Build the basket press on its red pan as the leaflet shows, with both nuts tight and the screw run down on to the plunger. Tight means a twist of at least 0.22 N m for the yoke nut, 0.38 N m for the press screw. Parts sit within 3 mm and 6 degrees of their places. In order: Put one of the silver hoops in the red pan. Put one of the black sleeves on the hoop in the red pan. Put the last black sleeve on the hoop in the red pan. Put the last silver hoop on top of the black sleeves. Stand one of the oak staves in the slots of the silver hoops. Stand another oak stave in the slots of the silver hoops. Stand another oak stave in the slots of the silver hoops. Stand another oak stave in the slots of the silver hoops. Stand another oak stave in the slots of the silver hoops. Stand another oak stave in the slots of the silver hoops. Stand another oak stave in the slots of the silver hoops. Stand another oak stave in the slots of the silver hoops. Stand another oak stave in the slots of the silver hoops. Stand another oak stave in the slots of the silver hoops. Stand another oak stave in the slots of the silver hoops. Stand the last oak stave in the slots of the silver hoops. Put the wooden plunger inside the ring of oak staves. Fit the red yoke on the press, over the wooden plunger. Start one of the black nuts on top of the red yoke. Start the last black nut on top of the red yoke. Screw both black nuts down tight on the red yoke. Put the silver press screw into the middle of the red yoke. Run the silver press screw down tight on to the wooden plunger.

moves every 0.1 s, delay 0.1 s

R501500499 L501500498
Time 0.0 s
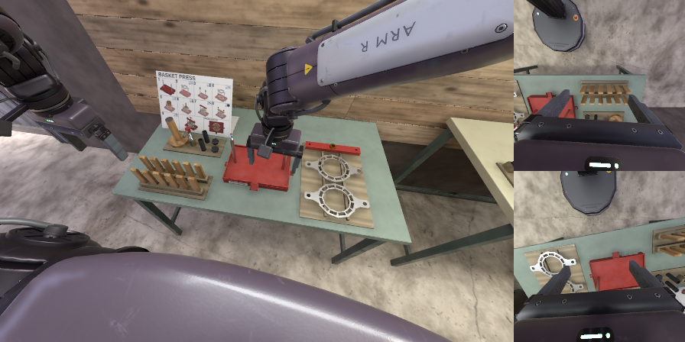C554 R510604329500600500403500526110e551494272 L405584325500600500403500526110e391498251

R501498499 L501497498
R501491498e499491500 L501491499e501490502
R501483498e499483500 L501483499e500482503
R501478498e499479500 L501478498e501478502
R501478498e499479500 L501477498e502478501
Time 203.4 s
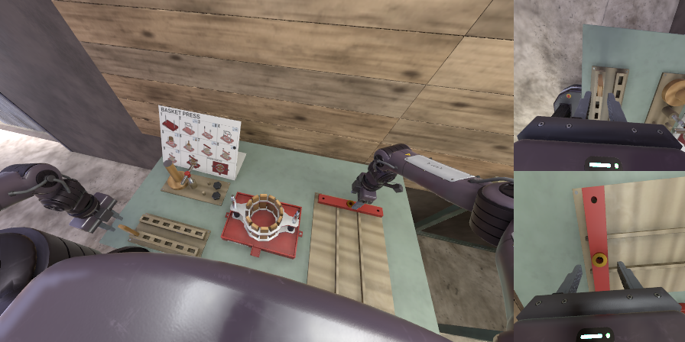C554 R603678339500600500474500403066e602568276 L374659306500600500525500597030e371552243

hold
hold
L502500499
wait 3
L501505499
L501510500501501500500
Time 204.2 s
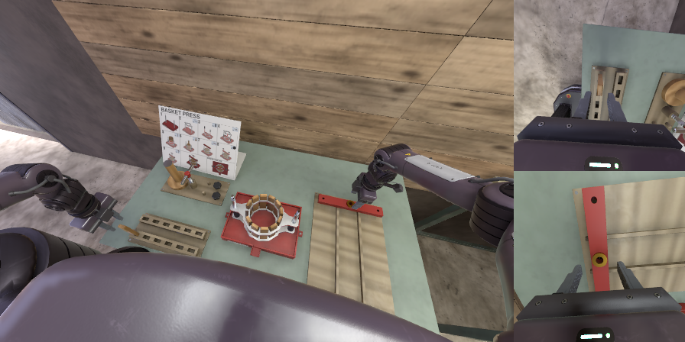C554 R603678339500600500474500403066e602568276 L374659306500600500525500597030e371552243

L501516500
L501521499e499503512
L501522499e500504514
L501519499e500503513
L500512500e500500512
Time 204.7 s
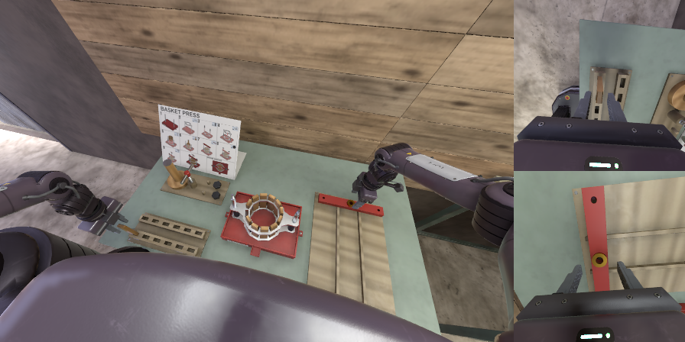C554 R604678339500600500474500403066e602568276 L374668307500600500526500597030e370552248

L500508498e500499509
L501504499
hold
hold
L500500498500500500470
hold
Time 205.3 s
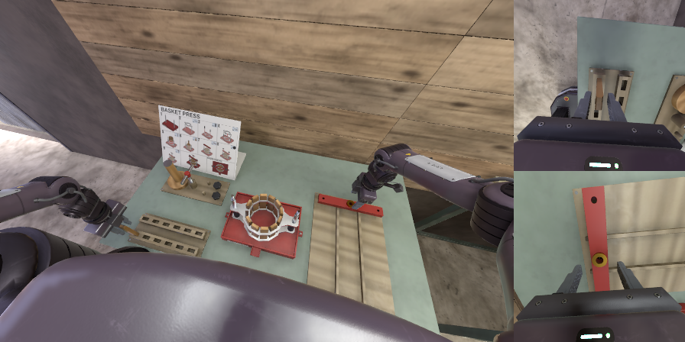C554 R603678339500600500474500403066e602568276 L374672307500600500526500597030e370552252

L501500499
hold
hold
hold
L500499499
L500494499
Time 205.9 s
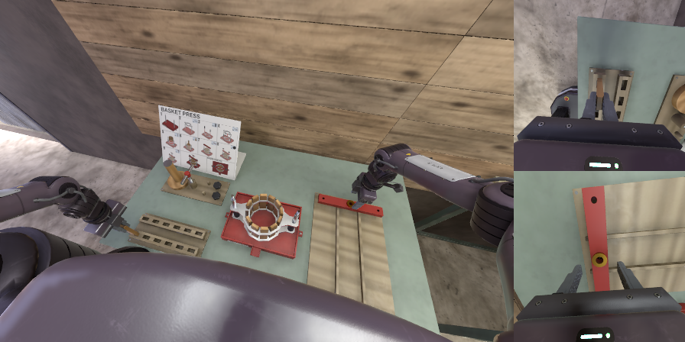C554 R603678339500600500474500403066e602568276 L374672307500600500526500597011e370552252

L501487498
L501476498
L504466499500501500500
L516465499500505500500
L529470499500509500500e501500491
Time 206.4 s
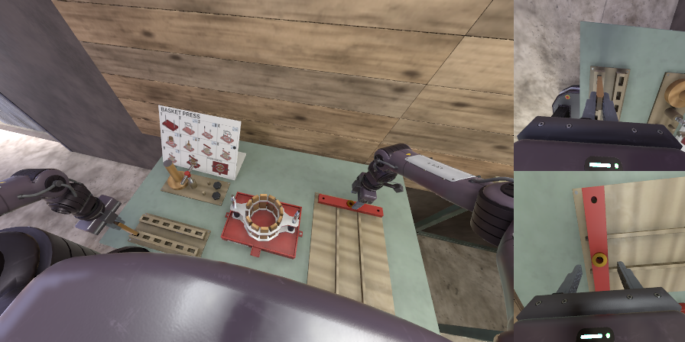C554 R604678339500600500474500403066e602568276 L375662307500600501527499596011e371551245

L541478499500513500500e501502500
L549485500500515500500e499500509
L552489500500516500500e499501516
L552490499499517500500e498503522
L552489500500517500500
